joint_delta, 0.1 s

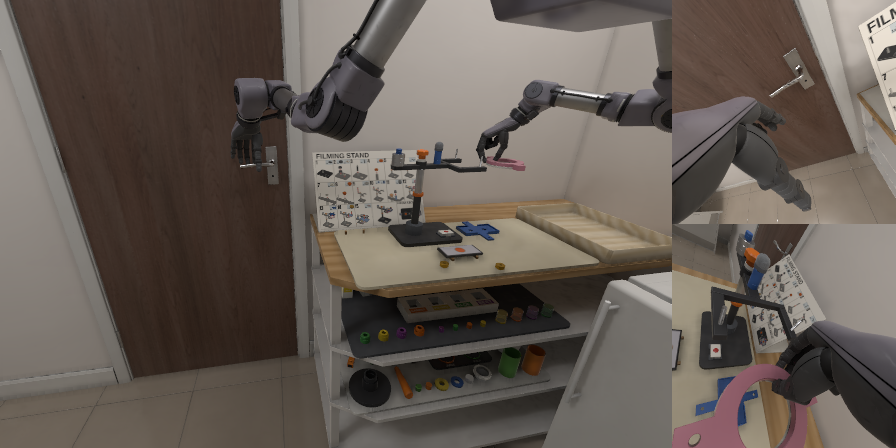R joints -19 34 125 43 -65 -19, 369 -318 271, 0 -1 -100, 81 59 -1, 13, tips 15 32 124, 22 61 125, 5 60 126, -12 43 56, -28 39 51. L joints 21 21 79 22 -64 -4, 592 424 272, 0 0 -100, -100 0 0, 96, tips 15 12 123, 26 -105 124, 5 -106 125, -16 -106 122, -40 -102 103. Torso joints 788. Base. Camera -370 603 471, 83 -39 -38, -42 -91 1

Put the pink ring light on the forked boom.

R585352546411324479487t504534484i499484493m500482491r500500500l500500500 L501500499500500500500 B500500500
